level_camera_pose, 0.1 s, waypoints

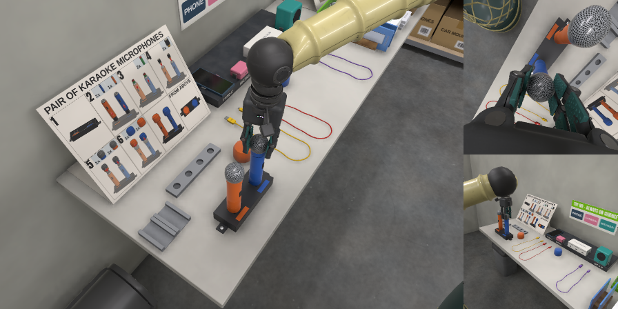R 69 624 525, -2 100 1, -96 -2 28, 40. Base. Camera 815, 1 79 62, 100 -1 0
R517656381498600501404498528040 B500500500

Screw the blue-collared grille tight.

R518657382498600501426498567001
